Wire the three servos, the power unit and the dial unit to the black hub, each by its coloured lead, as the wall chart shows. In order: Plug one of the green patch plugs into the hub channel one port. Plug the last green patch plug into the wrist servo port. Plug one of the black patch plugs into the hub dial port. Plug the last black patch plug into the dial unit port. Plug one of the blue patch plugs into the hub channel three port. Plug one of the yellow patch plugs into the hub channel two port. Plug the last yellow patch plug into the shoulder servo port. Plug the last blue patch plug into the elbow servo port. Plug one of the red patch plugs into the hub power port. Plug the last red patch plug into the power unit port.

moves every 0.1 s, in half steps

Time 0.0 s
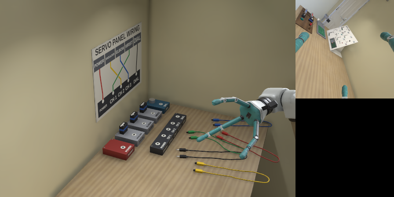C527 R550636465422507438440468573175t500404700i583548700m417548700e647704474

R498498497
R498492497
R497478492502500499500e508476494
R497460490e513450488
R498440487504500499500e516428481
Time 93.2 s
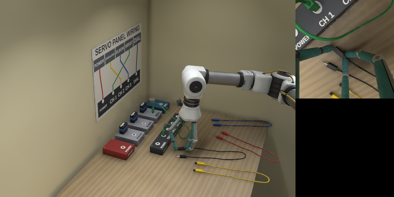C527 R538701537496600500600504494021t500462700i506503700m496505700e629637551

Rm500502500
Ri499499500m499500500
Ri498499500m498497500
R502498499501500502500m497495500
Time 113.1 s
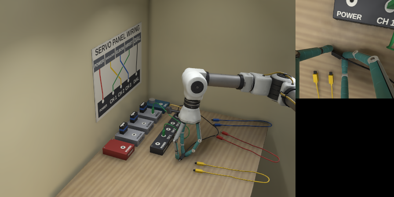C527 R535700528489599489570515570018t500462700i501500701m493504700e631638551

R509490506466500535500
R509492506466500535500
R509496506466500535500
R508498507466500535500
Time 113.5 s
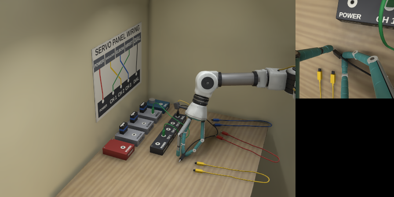C527 R535699528472591471564541565018t500463700i501499701m493504700e645630550

R508500507466500535500
R507502510468502534500
R509502509468502534500
R508504507468502534500
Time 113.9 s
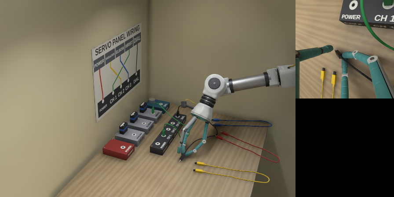C527 R535699528456578455554563555019t500463700i501499701m493504700e655623548

R508506507466500535500
R506506505466500532500
R504504505478502524500t500499500
R501500502488502514500
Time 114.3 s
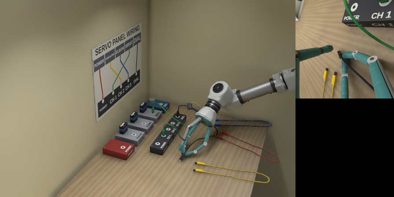C527 R535699528444560443542580543018t500462700i501499701m493504700e658623547

hold
hold
hold
hold
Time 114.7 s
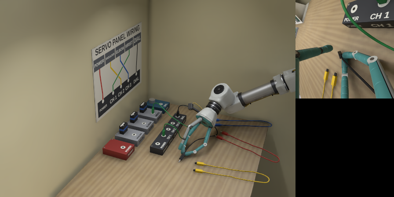C527 R535699529442558442541582541018t500462700i501499701m493504700e658623547

hold
hold
Rt500509500i505503499m499500499
hold
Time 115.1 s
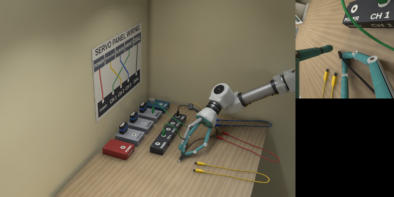C527 R535699528442558442541582541017t500464700i501500701m493504700e658623547

Rt500509500i504504499m499500500
Rt500506500i503503499
hold
Ri502501500
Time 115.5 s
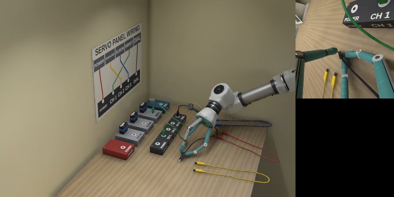C527 R535699528442558442541582541015t500475700i506504699m492504700e658623547

Rt500501500
hold
hold
Ri502501500m508495496
hold
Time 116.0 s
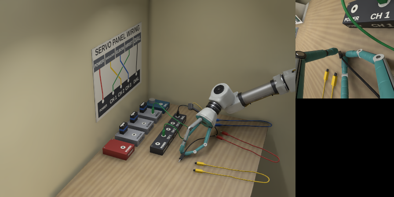C527 R535699528442558442541582541013t500476700i508505700m497502698e658623547

Rm507496496
Rm504498497
hold
hold
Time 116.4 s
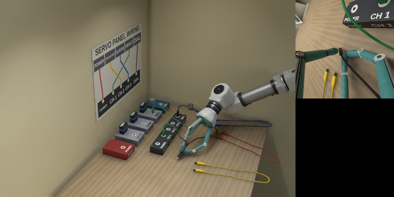C527 R535699528442558442541582541012t500476700i510506700m501499694e658623547

hold
hold
hold
hold
Rt500507500
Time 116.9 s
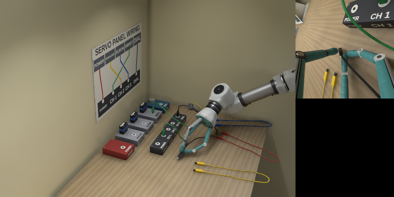C527 R535699528442558442541582541012t500476700i510506700m501499694e658623547

hold
Rt500508500
Rt500507500m501499500
Rt500508499m502498500
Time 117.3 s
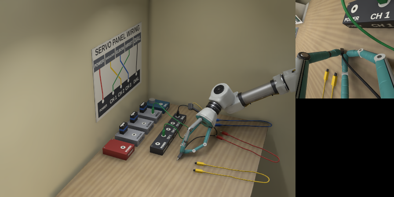C527 R535699528442558442541582541007t500483700i510506700m502500694e658623547

Rt500510498m502497499
Rt500511497m503494498
Rt500511496m503492497
Rm503490496
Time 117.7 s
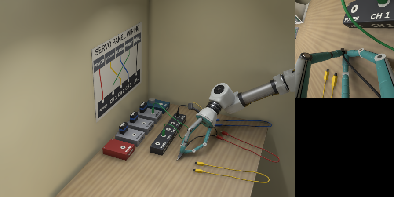C527 R535699528442557442540582541006t500487700i511506700m502501695e658623547

Rm503488495
hold
hold
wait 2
R502498499
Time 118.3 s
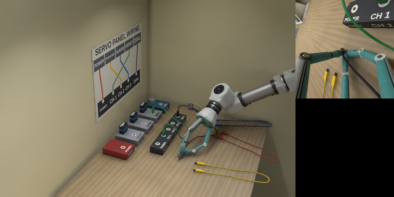C527 R535699528442557442540582541006t500487699i511506700m503501694e658623547

R500498500
hold
hold
hold
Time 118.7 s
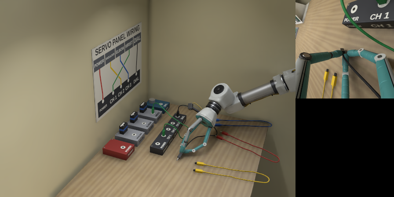C527 R535699529442557442540582541006t500487699i511506700m503501694e658623547

Rt500507500i495497500m494503504
Rt500506500i495497499m493504504
Rt500506501m491505504
Rt500508499m492501503
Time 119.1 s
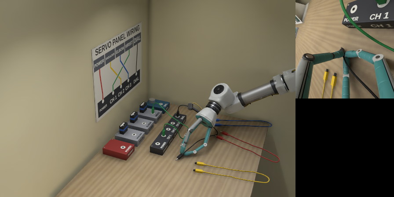C527 R535699529442558442541582541004t500492701i506504699m494507699e658623547

Rt500510498m496498502
Rt500512495m503496499
Rt500504497
Rt500499499m504498499
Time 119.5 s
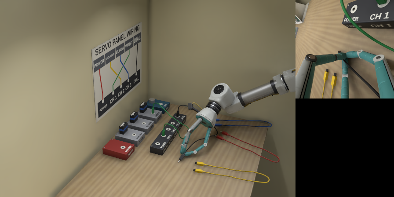C527 R535699529442558442541582541000t500498698i507506700m493505700e658623547

Rt500498500
hold
hold
Rt500494500i507503500m493503500
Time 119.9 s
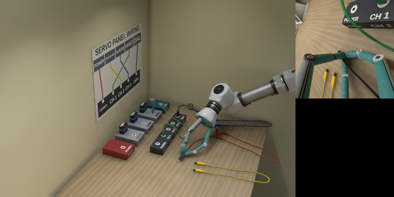C527 R535699529442558442541582541001t500495698i507505700m493505700e658623547

hold
Rt500494500
Rt500492500
Rt500492501
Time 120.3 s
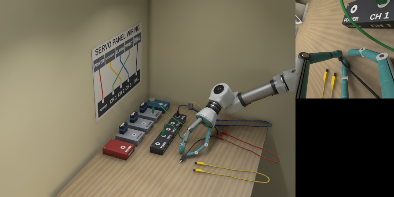C527 R535699529442558442541582541016t500487698i513508700m487508700e658623547

Rt500491501
Rt500491501
Rt500492501
Rt500492500
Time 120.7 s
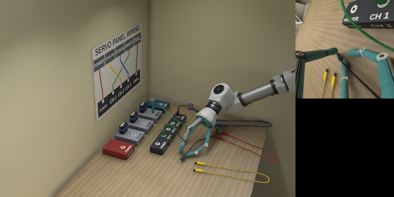C527 R535699529442558442541582541025t500474700i513508700m487508700e658623547

Rt500492500
Rt500492500
Rt500492500
hold
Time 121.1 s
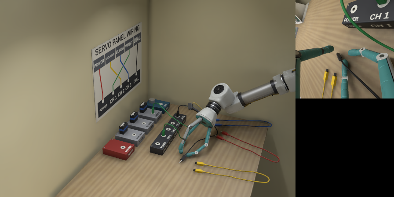C527 R535699529442558442541582541032t500463700i513508700m487508700e658623547

hold
R501494494510500490500
R499492491520500480500
R497490490529500472500e486508505
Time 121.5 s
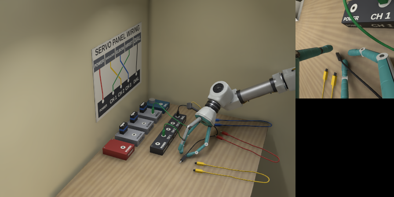C527 R535699528446564445545577546033t500462700i514508700m487508700e658622547

R496490491532500469500
R495492494534500468500
R495494494534500468500
R495494494534500465500
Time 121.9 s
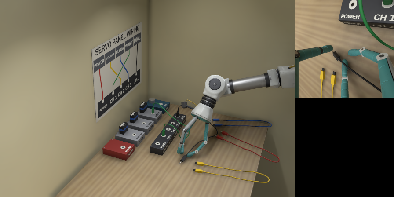C527 R535699528459581458557558558033t500462700i514508700m487508700e654624548

R494494492534500465500
R492494493535500467500
R492494493535500467500
R492494493534502468500
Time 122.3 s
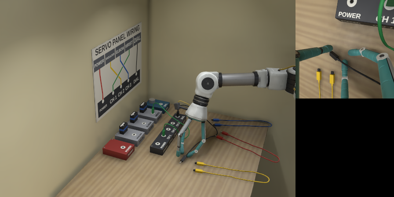C527 R535700528475594475565535567033t500462700i514508700m487508700e644631550

R494494492534502468500
R494494492535500467500
R494490492534500468500
R494476492525500477500
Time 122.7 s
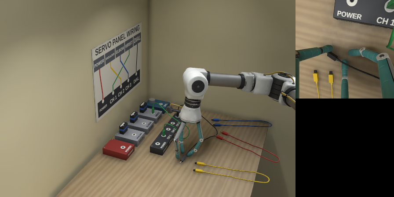C527 R535700528492599492570511571033t500462700i514508700m487508700e630638550

R498464494517500485500
R502466496
hold
hold
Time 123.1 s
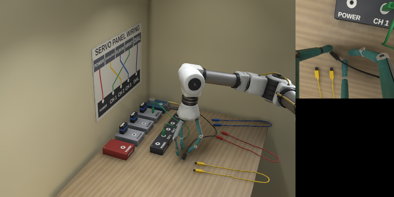C527 R535695528497600497570504571033t500462700i514508700m487508700e623640550

hold
R500496497
hold
R500502497
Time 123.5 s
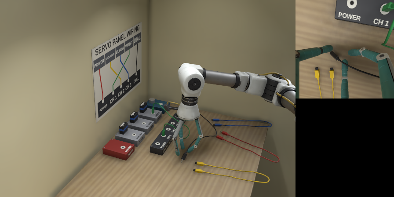C527 R535695528497600497570504571033t500462700i514508700m487508700e623640550

R500514497
R500520497
hold
hold
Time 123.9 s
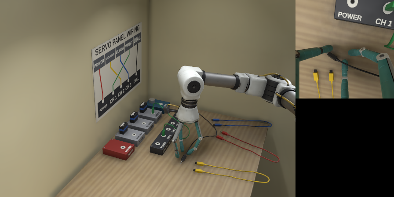C527 R535698528497600497570504571033t500462700i514508700m487508700e623640550

hold
hold
Rm488507500
hold
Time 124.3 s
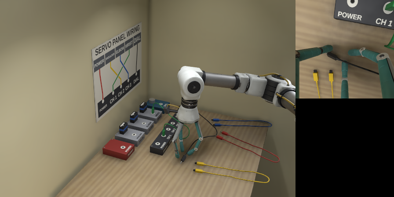C527 R535698528497600497570504571038t500462700i514508700m480511700e623640550

Rm488507500
Rm490506500
hold
hold
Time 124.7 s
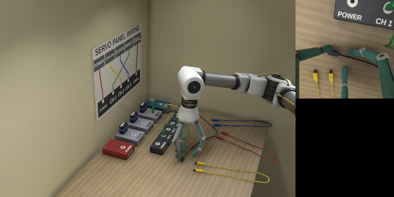C527 R535698528497600497570504571048t500462700i514508700m468518700e623640550

hold
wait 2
Rm513492500
hold
Rm513492500
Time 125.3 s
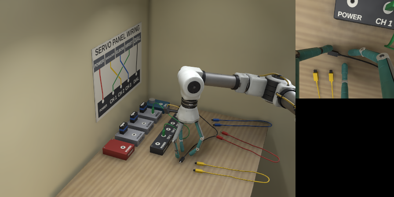C527 R535698528497600497570504571039t500462700i514508700m479512700e623640550

Rm509495500
hold
hold
hold
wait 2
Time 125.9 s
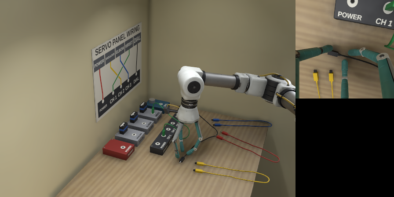C527 R535698528497600497570504571033t500462700i514508700m486508700e623640550

R497494482500472500500
R495490469500446500500
R495490469500446500500
R497492480
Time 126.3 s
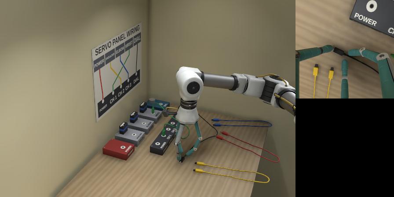C527 R534698525498600496554504584033t500462700i514508700m486508700e621641550

R500494490500486500500
hold
hold
hold
R502508499
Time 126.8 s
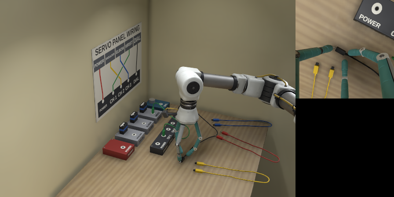C527 R534697524498600496549504587033t500462700i514508700m486508700e620641550

R502518499
R502522499
R502520499
hold
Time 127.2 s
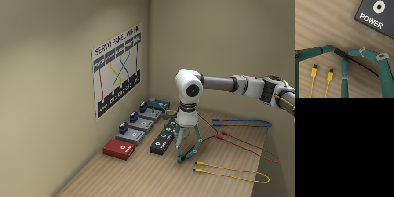C527 R534700524498600496549504587034t500462700i514508700m486508700e621642550

hold
Rt500501500
Ri499500500m500500499
Rt500502499i499501500
hold
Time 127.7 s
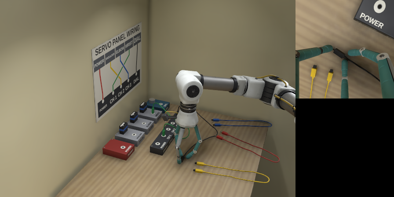C527 R534701524498600496549504587033t500462700i513508699m487507699e621642550

Rt500502499
Rm500500501
Rt500499501i500501501
Rt500498502i501502502
Rt500497502m499501501
Rt500497501
Ri502503501
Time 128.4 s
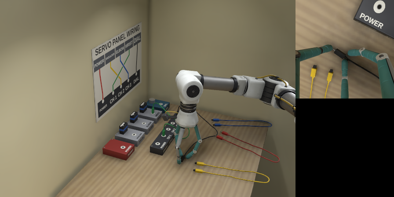C527 R534701524498600496549504587034t500460701i513507700m487508700e621642550

Rt500500499m498501501
Rt500502498i493497500m508496500
Rt500504497i489495500m510494500
Rt500502499i490495501
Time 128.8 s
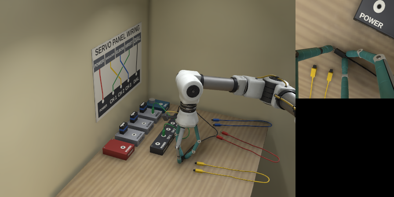C527 R534701524498600496549504587025t500462699i508505700m492505700e621642550

Rt500501501i490494500
Rt500499501i488493498
Rt500499501i487493496
R501504494i488494494
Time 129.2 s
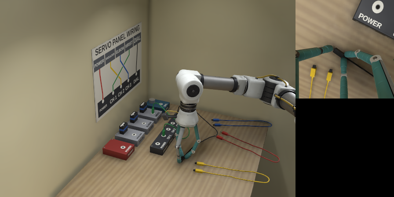C527 R534700525497600497549504587022t500462699i505502701m491502701e621642550

Ri493497495
Rt500499501i496499496
Rt500500501i498501496
hold
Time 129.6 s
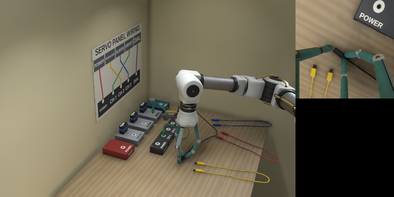C527 R534700524498600496549504587023t500461700i505503698m492503701e621642550

Rt500502500i497502498
hold
hold
Rt500502498i504501500m499502498
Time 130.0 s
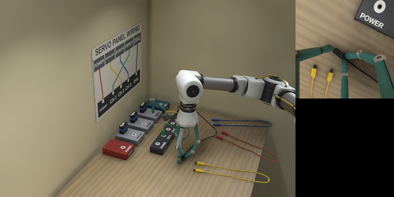C527 R534701524498600496549505587021t500461700i504505697m494503700e621642550

Ri507500500m496504498
Rt500503497m495504497
Rt500502499i501500500m495503499
Rt500501501i497500500m498500501
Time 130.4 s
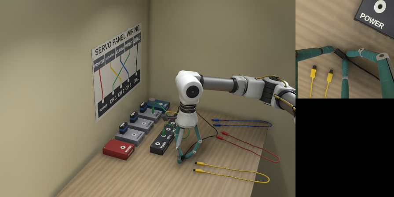C527 R534701524498600496549504587027t500464698i510505697m489507697e621642550

Rt500499503m502498502
Rt500499504
Rt500497504m506495502
Rt500497502i498499500m508494502
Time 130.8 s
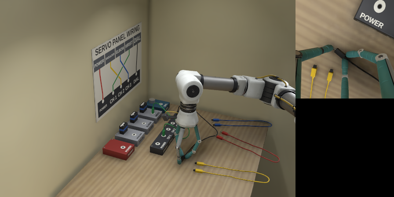C527 R534701524498600496549504587026t500461702i508505697m492505700e621642550

Rt500497499i497499499m508493501
Rt500500496i496498499m507494499
Rt500501497i495499498m504497497
Rt500502499i496499499m498502497
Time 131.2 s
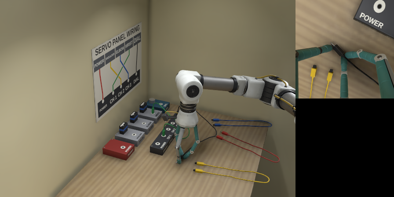C527 R534701524498600496549504587020t500461699i505504696m497499699e621642550

Ri500501500m493507498
Ri502500500m492509499
Rm490510501
Ri501500500m497503502
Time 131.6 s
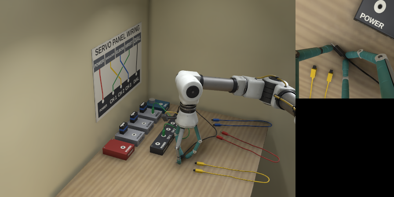C527 R534701524498600496549504587028t500462699i506504696m488509698e621642550

Rm502497503
Rm506492502
Rm505490502
Rm506489501
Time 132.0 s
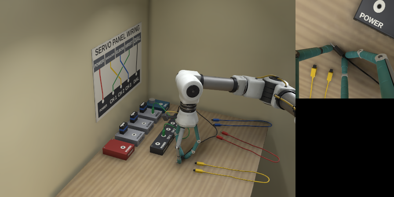C527 R534701524498600496549504587023t500462699i507504697m493503701e621642550

Rm505491500
Rm503494498
Rm499501497
Rm495510498
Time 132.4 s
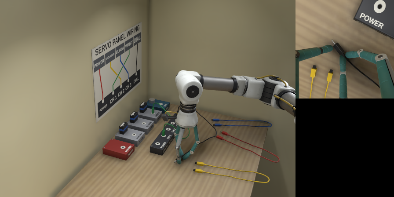C527 R534701524498600496549504587021t500462699i507505697m496498698e621642550

Rm497513498
Rm495515500
Ri500500501m496506501
Ri501500502m500496502
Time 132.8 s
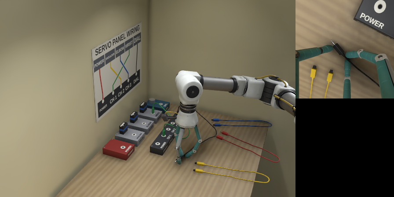C527 R534701524498600496549504587028t500462699i507505697m491512698e621642550

Rm504487502
Rm501484502
Rm501483501
Rm502488501
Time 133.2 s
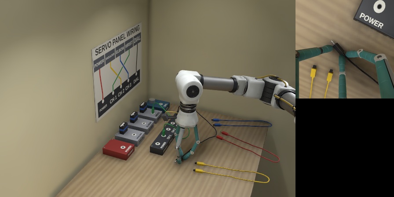C527 R534701524498600496549504587025t500462699i508505699m495493700e621642550

Rm502498501
Rm501512501
Rm499519499
Rm500519498
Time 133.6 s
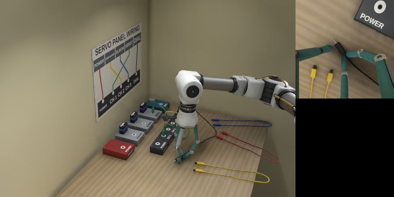C527 R534701524498600496549504587022t500462699i508505699m497504699e621642550

Rm500518497
Ri499499500m497510499
Ri498499500m497495502
Rm498488502
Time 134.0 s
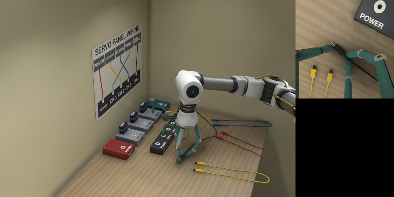C527 R534701524498600496549504587027t500462699i507504699m494512698e621642550

Ri498499500m500488501
Ri499500500m500486501
Ri501500500m499485502
R502498499497500502500i501501500m500491501
